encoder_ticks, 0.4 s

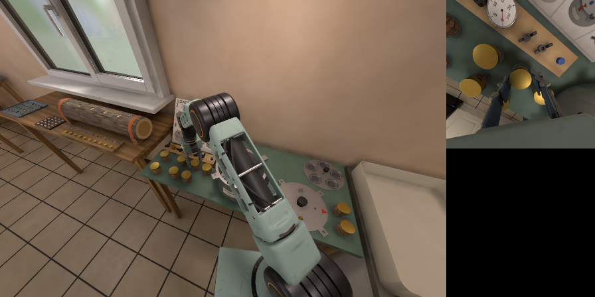R joints -38 56 -3 73 4 51 -2, 523 360 61, 0 1 -100, 58 -81 0, 50. Torso joints 366. Base. Camera 1 144 724, 70 7 -71, 11 -99 0
1615,2682,2010,2884,2092,2626,2025,50,366,0,0,2048

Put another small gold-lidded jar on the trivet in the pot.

1615,2622,2010,2888,2087,2680,2028,41,366,0,0,2048
